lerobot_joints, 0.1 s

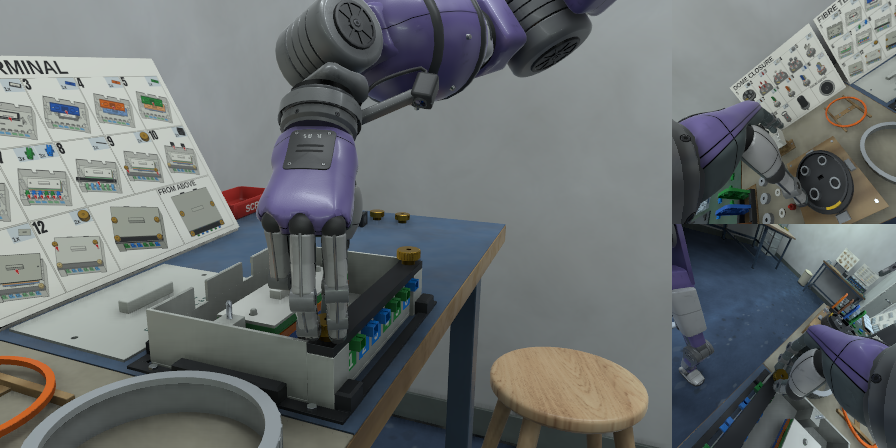R joints 63 28 -77 100 78 -60 -45, 335 36 69, 0 -1 -100, -27 96 -1, 12, tips 15 33 124, 25 60 125, 6 60 125, -10 42 57. L joints 64 91 -57 125 62 -55 43, 411 353 255, 0 0 -100, -100 0 0, 96, tips 15 12 123, 21 -106 124, 4 -106 125, -13 -107 122. Torso joints 509. Base. Camera 156 400 245, 41 -88 -25, -91 -42 -1
{"right_j1.pos": 62.5, "right_j2.pos": 28.5, "right_j3.pos": -77.3, "right_j4.pos": 99.8, "right_j5.pos": 77.9, "right_j6.pos": -59.5, "right_j7.pos": -45.1, "right_grip.pos": 13, "right_thumb_x.pos": 15.1, "right_thumb_y.pos": 32.6, "right_thumb_z.pos": 124.1, "right_index_x.pos": 24.9, "right_index_y.pos": 60.2, "right_index_z.pos": 125.5, "right_middle_x.pos": 6.3, "right_middle_y.pos": 59.8, "right_middle_z.pos": 125.0, "right_ring_x.pos": -10.3, "right_ring_y.pos": 42.0, "right_ring_z.pos": 56.9, "left_j1.pos": 64.3, "left_j2.pos": 91.0, "left_j3.pos": -57.0, "left_j4.pos": 124.9, "left_j5.pos": 61.9, "left_j6.pos": -54.5, "left_j7.pos": 43.3, "left_grip.pos": 100, "left_thumb_x.pos": 15.0, "left_thumb_y.pos": 12.0, "left_thumb_z.pos": 123.1, "left_index_x.pos": 21.1, "left_index_y.pos": -105.7, "left_index_z.pos": 124.2, "left_middle_x.pos": 3.9, "left_middle_y.pos": -106.2, "left_middle_z.pos": 125.3, "left_ring_x.pos": -12.6, "left_ring_y.pos": -106.9, "left_ring_z.pos": 121.5, "t1.pos": 509.5, "forward.pos": 0.0, "left.pos": 0.0, "turn_left.pos": 0.0}

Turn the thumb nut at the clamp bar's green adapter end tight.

{"right_j1.pos": 57.2, "right_j2.pos": 31.9, "right_j3.pos": -75.4, "right_j4.pos": 108.6, "right_j5.pos": 58.1, "right_j6.pos": -54.7, "right_j7.pos": -15.2, "right_grip.pos": 0, "right_thumb_x.pos": 19.3, "right_thumb_y.pos": 65.6, "right_thumb_z.pos": 109.0, "right_index_x.pos": 20.8, "right_index_y.pos": 42.5, "right_index_z.pos": 118.5, "right_middle_x.pos": 5.2, "right_middle_y.pos": 45.0, "right_middle_z.pos": 116.9, "right_ring_x.pos": -10.3, "right_ring_y.pos": 42.6, "right_ring_z.pos": 56.4, "left_j1.pos": 64.3, "left_j2.pos": 91.0, "left_j3.pos": -57.0, "left_j4.pos": 124.9, "left_j5.pos": 61.9, "left_j6.pos": -54.6, "left_j7.pos": 43.3, "left_grip.pos": 100, "left_thumb_x.pos": 15.0, "left_thumb_y.pos": 12.0, "left_thumb_z.pos": 123.1, "left_index_x.pos": 21.1, "left_index_y.pos": -105.6, "left_index_z.pos": 124.2, "left_middle_x.pos": 3.9, "left_middle_y.pos": -106.2, "left_middle_z.pos": 125.3, "left_ring_x.pos": -12.6, "left_ring_y.pos": -106.9, "left_ring_z.pos": 121.5, "t1.pos": 509.5, "forward.pos": 0.0, "left.pos": -0.2, "turn_left.pos": 0.0}
